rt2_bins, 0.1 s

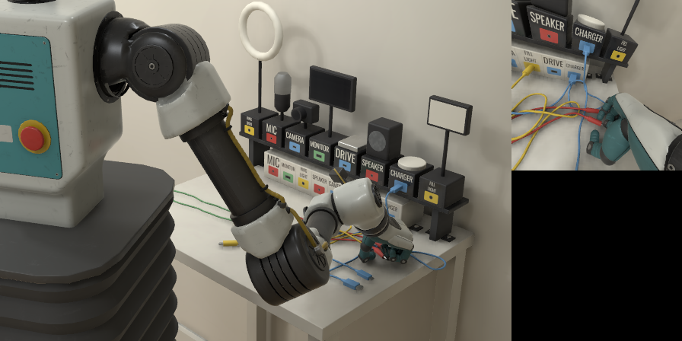R 419 -459 -2, 24 20 -95, 64 -77 0, 10, tips 17 29 107, 18 65 108, 6 43 74, -10 40 66, -21 39 60. Base. Camera -992 -571 809, 88 23 -41, 25 -97 1

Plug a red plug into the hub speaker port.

0 127 129 127 128 128 126 229 128 128 128 128 128 128 128 128 128 128 128 128 128 128 128 128 128 128
